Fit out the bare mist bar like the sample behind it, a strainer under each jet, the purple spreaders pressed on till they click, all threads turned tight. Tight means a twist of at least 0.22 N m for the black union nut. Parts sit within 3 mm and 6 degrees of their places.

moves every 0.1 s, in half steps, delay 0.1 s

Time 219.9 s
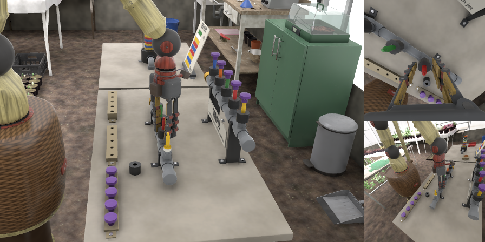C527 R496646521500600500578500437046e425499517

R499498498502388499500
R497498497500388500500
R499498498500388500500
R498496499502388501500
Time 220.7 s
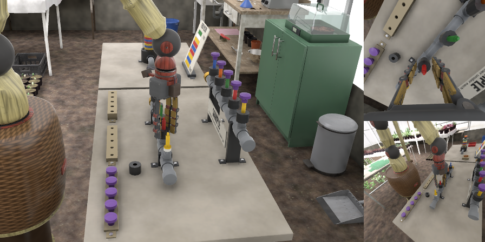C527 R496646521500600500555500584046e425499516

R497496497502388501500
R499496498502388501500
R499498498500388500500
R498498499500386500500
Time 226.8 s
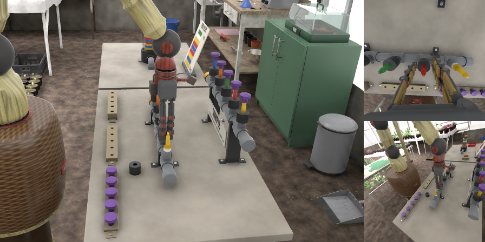C527 R496646521500600500525500403046e425499516

hold
R499496498500454500500
R499496498501406498500
R498498499502388499500
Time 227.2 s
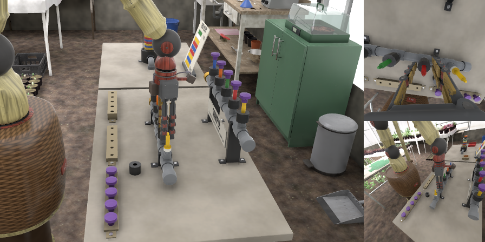C527 R496646521500600499546500411046e425499517

R496498499502388501500
R499496498500388500500
R499496498500388500500
R497496497502388501500
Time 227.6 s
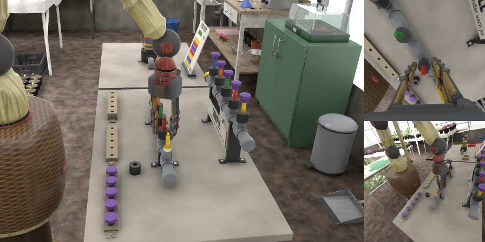C527 R496646521500600500597500475046e425499516

R499496498502388501500
R499498498502388499500
R498498499501388498500
R497498497500388500500
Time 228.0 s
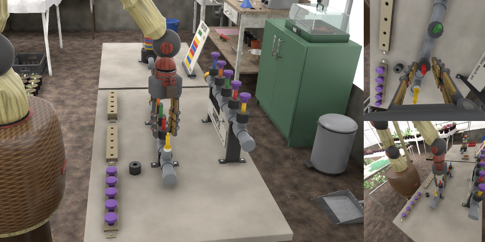C527 R496646521500600501584499554046e425499516

R499496498500388500500
R499496498502388501500
R498496499502390501482
R499498498500410500500
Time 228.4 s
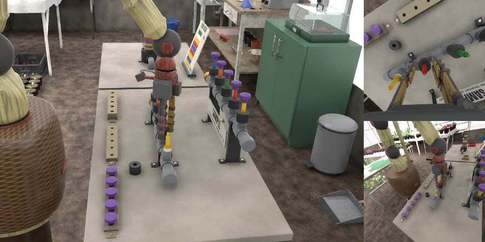C527 R496646521500600500516500599046e425499516

R499498498501434498500
R496498499500464500500
R496496499500486500500
R499496498
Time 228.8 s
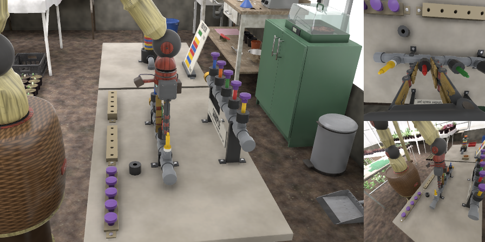C527 R496646521500600500475500597035e425499516

hold
hold
R499496498500502500490
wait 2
R499496498500546500500
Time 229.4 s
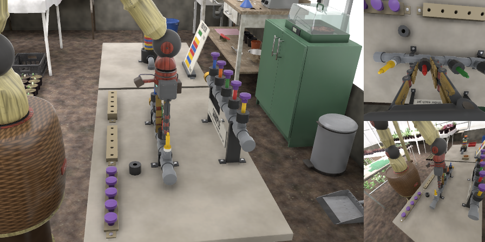C527 R496646521500600500475500597035e425499516

R499496498500592500500
R499496498500610500500
R499496498500612500500
R499496498498612499500
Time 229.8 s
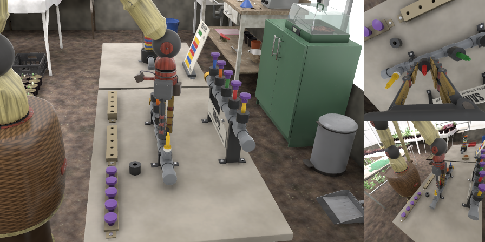C527 R496646521500600501528500596035e425499516

R499496498498610499500
R499496498498592499500
R499496498498570501500
R501496498498556501500
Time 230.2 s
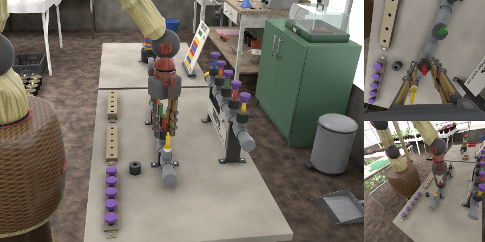C527 R496646521501600501587499549035e425499516

R501496498498550501500
R501496498498546501500
R501496498499546502500
R501496498499546502500
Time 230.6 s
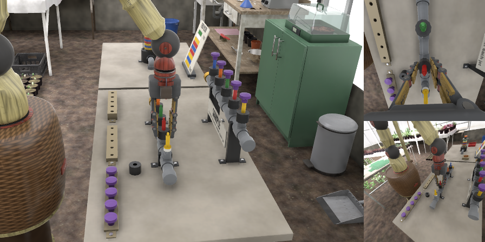C527 R496646521501600500599499512035e425499516

R501496498499546502500
R501496498499546502500
R501496498499546502500
R499498498500498500500
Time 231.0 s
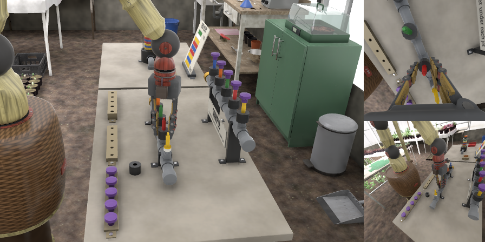C527 R496646521501600500598499478035e425499516

hold
hold
hold
hold
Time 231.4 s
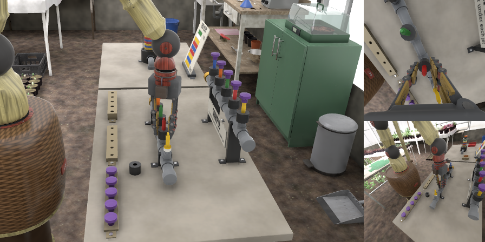C527 R496646521500600500597500478035e425499516

R499498498501516498500
R499498498501532498500
R499498498500526500500
hold
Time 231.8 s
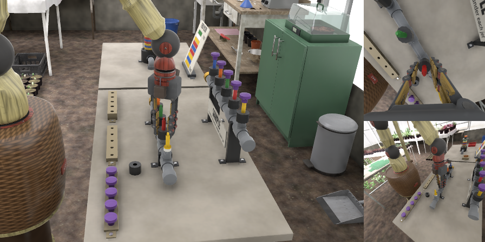C527 R496646521501600501594500465035e425499516

hold
R497498495498502499517
hold
hold
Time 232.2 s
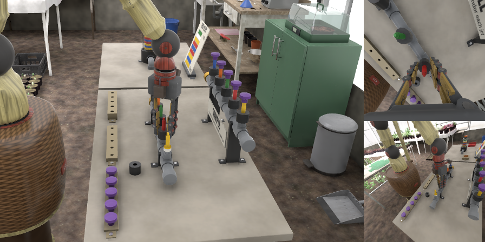C527 R496646521501600500593499464035e425499516

hold
hold
hold
hold
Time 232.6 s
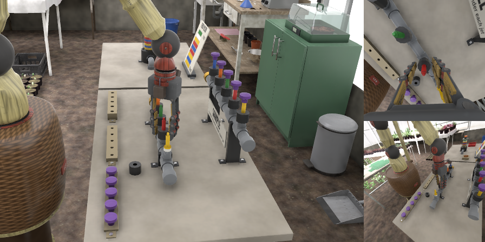C527 R496647521501600500593499463051e425499516

hold
hold
hold
R498486499
R498472499500498500500
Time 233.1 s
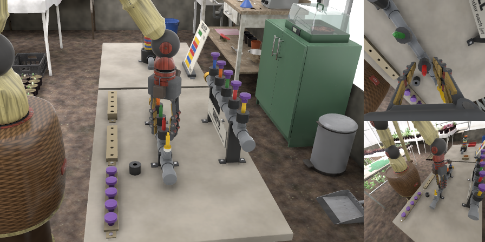C527 R496647521501600500593499463052e425499517

R499456498500484500500
R497446497502468501500
R499436498502450501500
R497432495500434500500
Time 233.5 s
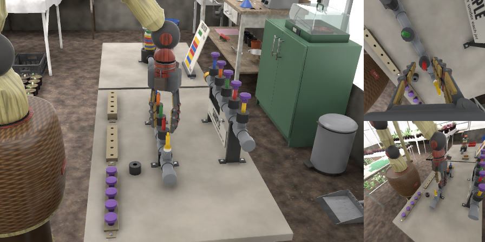C527 R496639521501600500597499474052e420496516

R485436486500418500500
R475446470500408500500
R457474451501402502500
R444502437501400502500
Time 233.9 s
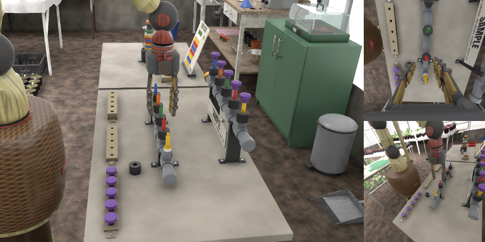C527 R493626518501600500595499531052e411490515

R440524432500400500500
R442536437500400500500
R450554447500400500500
R461568459500400500500
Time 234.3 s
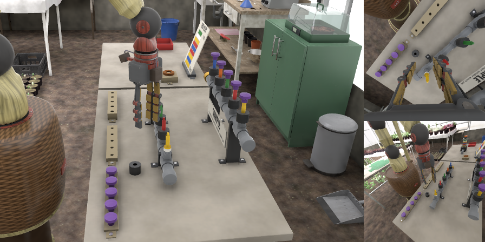C527 R481630505500600501549499587052e405489510

R474572472498400499500
R484570483498402499500
R490562491498412499500
R495552497501426498500
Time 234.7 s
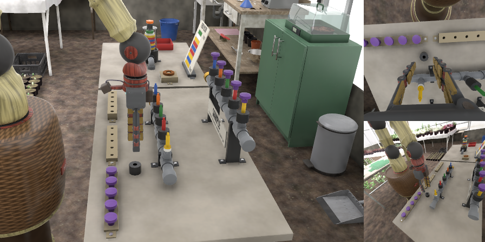C527 R476645498499600501478499597052e412494507

R496540499501442498500
R498528499501458498500
R498516499500474500500
R498506499500488500500
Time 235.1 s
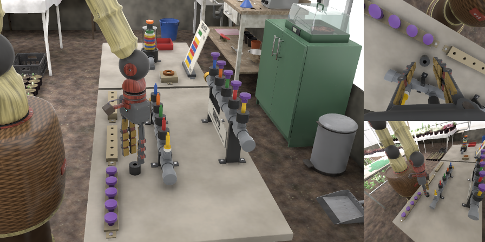C527 R475655498499600501437499578052e419498506

hold
hold
hold
hold
hold
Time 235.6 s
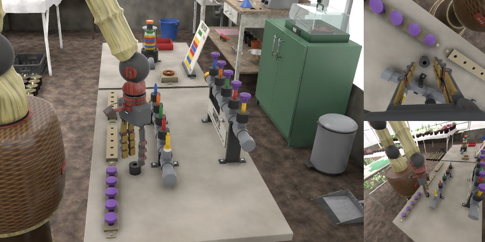C527 R475656498499600501433499574052e420499506

hold
hold
R500498500
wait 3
R498506501498498499500
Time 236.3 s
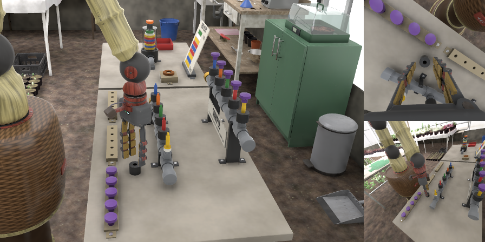C527 R476656498499600501433499574052e420499506

R498514501499498498500
R498522501
R498526499
R496524499
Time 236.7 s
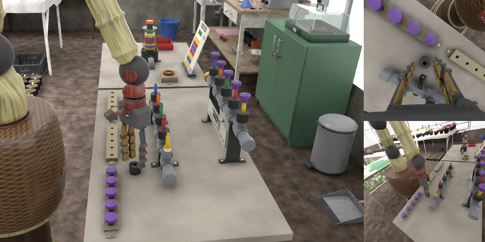C527 R476660498500600500433500574052e422501506

R496518499500500500476
R498510499
R498504499
R498500499
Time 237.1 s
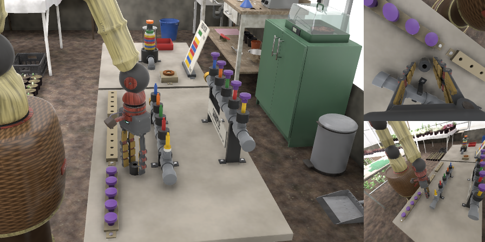C527 R475664498500600500433500574052e425503505

hold
hold
hold
R500490500
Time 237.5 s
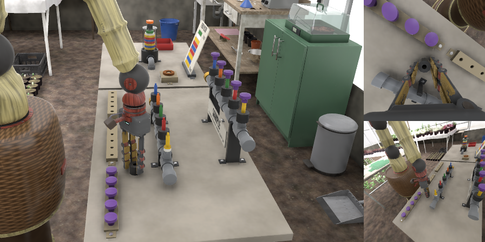C527 R475665498500600500433500574035e425504505

R500480500500498500500
R498466499500486500490
R496454499500470500500
R498434499500450500500
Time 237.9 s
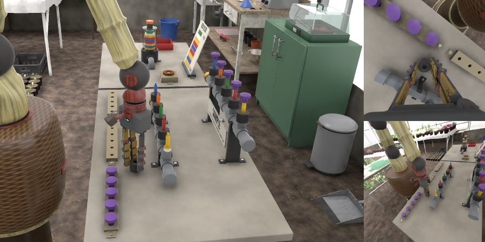C527 R476661498500600500430500571035e423502506

R498416499500434500500
R502402501502418501500
R504400501502406501500
R519402499500402500500
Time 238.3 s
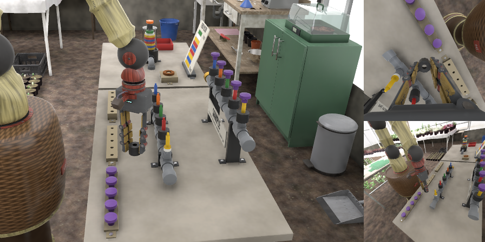C527 R475645498501600500405501531035e411493507

R533410499500400500500
R554436498501400502500
R569464498501402502500
R569486498500414500500
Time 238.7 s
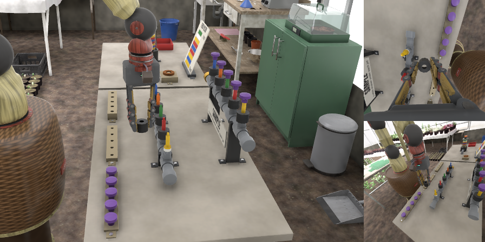C527 R482626498500600500409500459035e404488509

R559496497501426498500
R542500499501442496500
R531500500501458498500
R517500498501474498500
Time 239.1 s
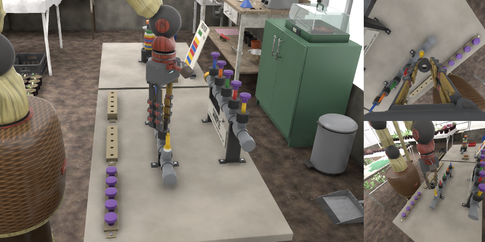C527 R496626498499600500444500417035e414491508

R507502498501488498500
R501500498501496498500
R498498499
hold
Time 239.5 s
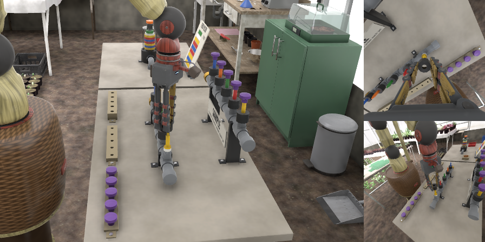C527 R498626498500600500455500411035e416492508

hold
hold
R501498498
R505502495
R505504495
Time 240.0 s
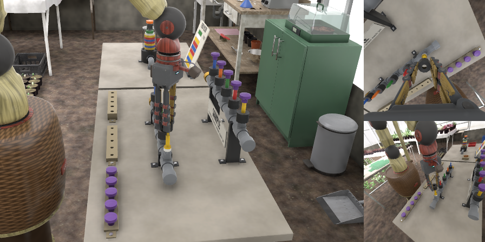C527 R499627498500600500455500411035e416492508

R503508497
R499518498500500500500
R496528499
R498532499
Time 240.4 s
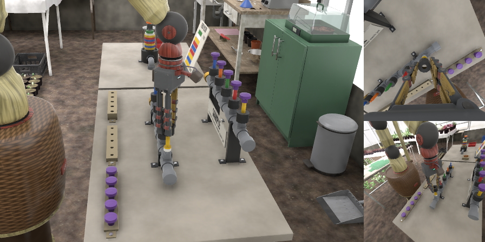C527 R500630497500600500455500411035e418494507

R498532499
R496532499
R496532501
R498528499
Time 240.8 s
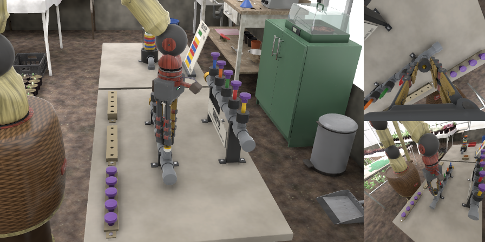C527 R500638497500600500455500411035e423497507

R498522499
R498518499
R496514499
R498510499
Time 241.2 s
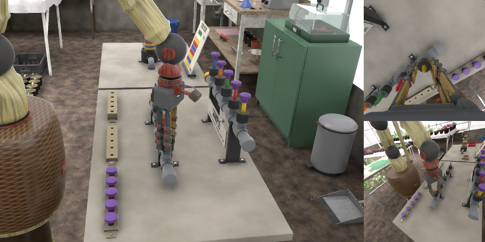C527 R500643497500600500455500411035e426499506

R498506499
hold
hold
R498498499500546500500
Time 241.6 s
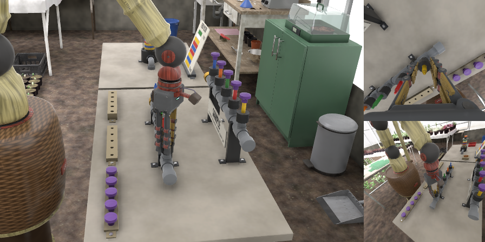C527 R499645497500600500455500411035e427500506

R498498499500592500500
R498498499498608499500
R498498499498610499500
R498498499498610499500
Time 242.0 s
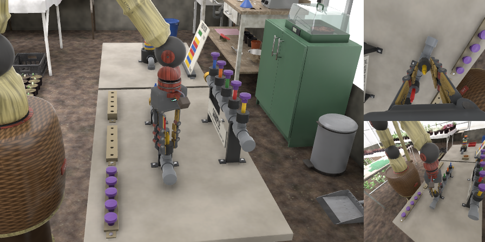C527 R499645497500600500411500454035e427500506

R498498499499610502500
R498498499499610502500
R498498499498612501500
R498498499499612502500
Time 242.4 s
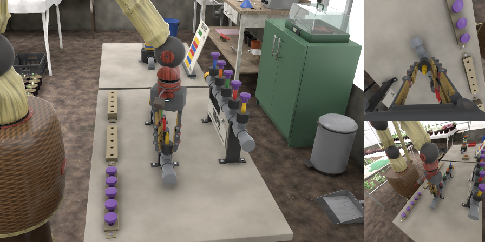C527 R499645497501600500406500534035e427500506

R498498499499610502500
R498498499500610500500
R498498499500612500500
R498498499499612502500
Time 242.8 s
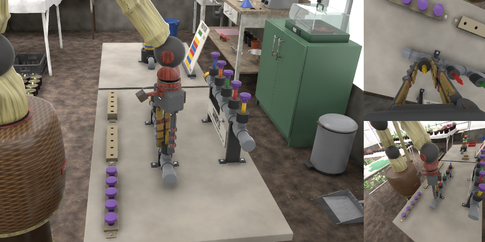C527 R499645497501600500461500592035e427500506

R498498499500610500500
R498498499500610500500
R498498499499612502500
R498498499499612502500
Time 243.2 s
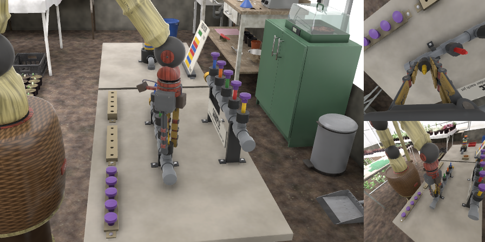C527 R499645497501600500541500591035e427500506

R498498499499610502500
R498498499499610502500
R498498499499610502500
R498498499499610502500
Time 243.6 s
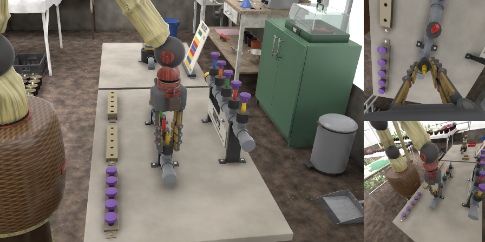C527 R499645497501600500595499532035e427500506

R498498499499612502500
R498498499499612502500
R498498499499610502500
R498498499499610502500
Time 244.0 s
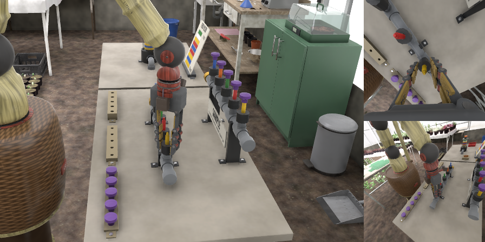C527 R499645497501600500588499452035e427500506

R498498499499612502511
R498498499501612502500
R498498499501602502500
R498498499499564502500
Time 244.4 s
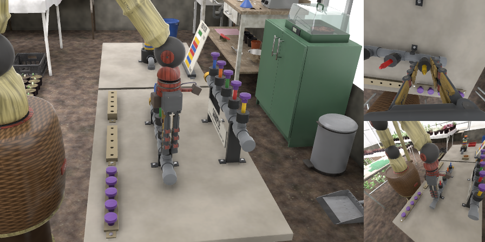C527 R499645497501600500525500403035e427500506

R498498499501524502500
R498496499502504501500
hold
R496498499500500500500
